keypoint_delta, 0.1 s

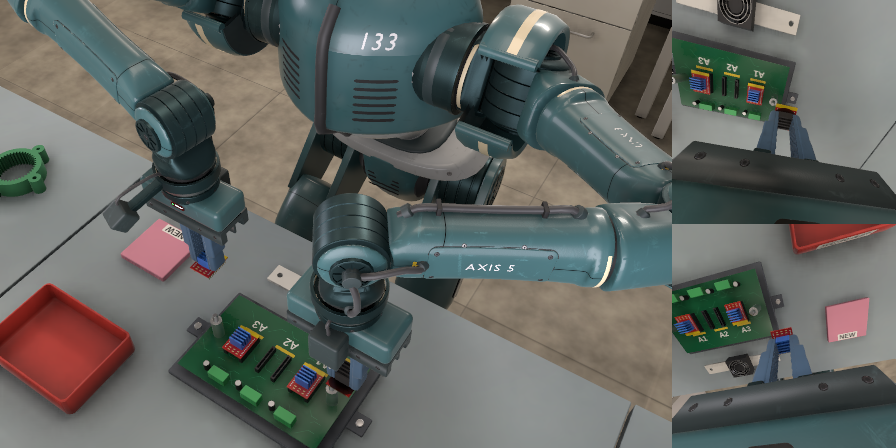R -158 627 510, 0 100 0, -84 0 54, 17. L 10 620 349, -1 100 0, 84 1 -54, 17. Base. Camera 733, 0 75 67, 100 0 0

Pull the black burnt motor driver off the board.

R531500460487500507513500490 L544499471486500509514500491 B500500500
